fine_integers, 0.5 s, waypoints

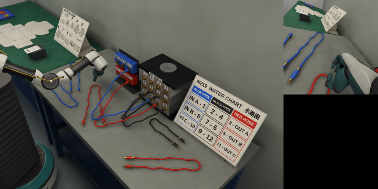R 503 -474 911, -14 20 -97, 83 55 0, 8, tips 18 31 105, 18 64 106, 6 43 73, -10 41 65, -21 39 59. Base. Camera -663 -1469 2010, 68 37 -64, 48 -88 1
50319,-47360,91121,-13830,-25723,-1673,785,1767,3074,10510,1789,6385,10631,625,4333,7285,-1014,4057,6478,-2136,3900,5853,0,0,0

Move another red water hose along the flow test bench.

50479,-46949,84413,-13838,-25762,-1681,849,1750,2954,10622,1794,6449,10762,632,4323,7437,-1011,4038,6590,-2157,3897,5958,-4,-14,-2
